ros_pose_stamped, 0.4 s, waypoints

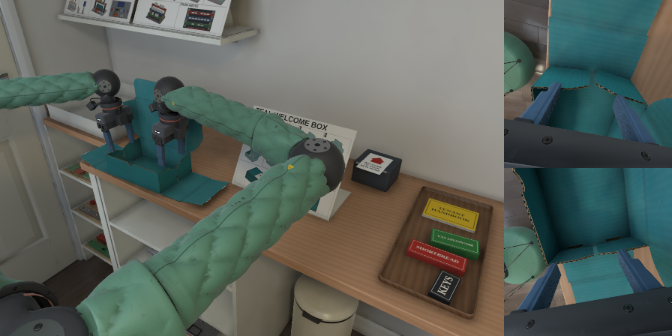R 726 139 107, 0 10 -99, 100 0 0, 80. L 738 371 84, 0 -10 -99, 100 -7 1, 73. Base. Camera -24 -576 661, 75 43 -51, 50 -87 1
right_pose: {position: {x: 0.7263, y: 0.1386, z: 0.1071}, orientation: {x: -0.707, y: -0.705, z: -0.036, w: 0.037}}
right_gripper: {position: 0.0795}
left_pose: {position: {x: 0.7376, y: 0.3707, z: 0.0842}, orientation: {x: 0.731, y: 0.680, z: -0.035, w: 0.037}}
left_gripper: {position: 0.0725}
base: {forward: 0.0000, left: 0.0000, turn_left: 0.000}

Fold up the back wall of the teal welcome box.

right_pose: {position: {x: 0.7382, y: 0.1356, z: 0.0838}, orientation: {x: -0.710, y: -0.702, z: -0.036, w: 0.037}}
left_pose: {position: {x: 0.7377, y: 0.3705, z: 0.0780}, orientation: {x: 0.731, y: 0.680, z: -0.037, w: 0.035}}
left_gripper: {position: 0.0727}
base: {forward: -0.0001, left: 0.0000, turn_left: 0.000}
